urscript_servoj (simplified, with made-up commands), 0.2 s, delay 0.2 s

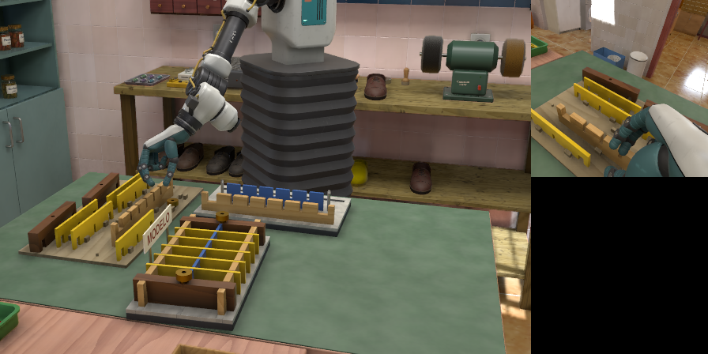R joints 17 35 73 -10 -82 117, 450 -624 107, 40 -19 -90, -43 -90 0, 19, tips 15 30 124, 23 64 126, 7 64 125, -10 40 66, -21 39 60. Torso joints 441. Base. Camera 1878 -1023 640, -85 40 -34, 43 90 0
servoj([0.2957, 0.6153, 1.2820, -0.1665, -1.4381, 2.0410])
rq_move(204)
set_thumb([0.015, 0.030, 0.124])
set_index([0.023, 0.064, 0.126])
set_middle([0.007, 0.064, 0.125])
set_ring([-0.010, 0.040, 0.066])
set_little([-0.021, 0.039, 0.060])
set_torso([0.441])
set_base([0.000, 0.000, 0.0000])

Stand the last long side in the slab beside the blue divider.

servoj([0.4848, 0.5922, 0.9694, -0.2510, -1.4273, 2.1524])
rq_move(203)
